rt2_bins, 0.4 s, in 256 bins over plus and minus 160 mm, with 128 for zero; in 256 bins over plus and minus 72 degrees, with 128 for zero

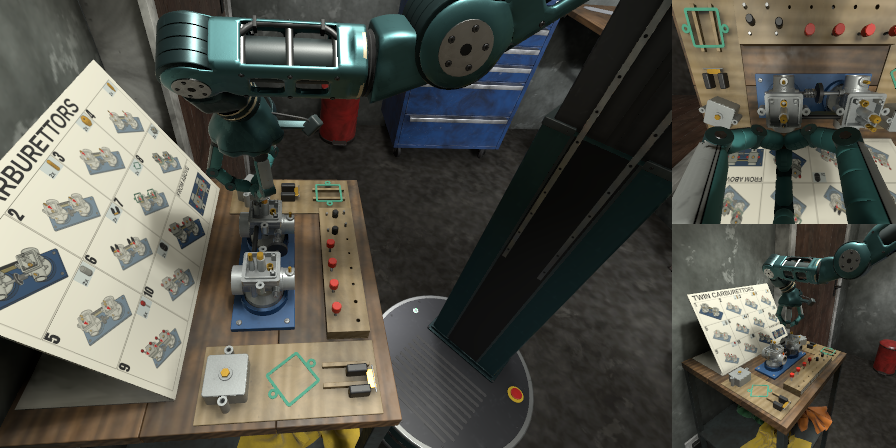R 426 -347 132, 0 0 -100, 93 36 0, 3, tips 0 -9 136, 8 5 136, -9 5 136. Base. Camera 657 40 520, -52 -46 -72, -72 69 8

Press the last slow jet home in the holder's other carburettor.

0 128 128 127 128 128 128 255 128 128 128 128 127 128 128 128 128 128 128 128
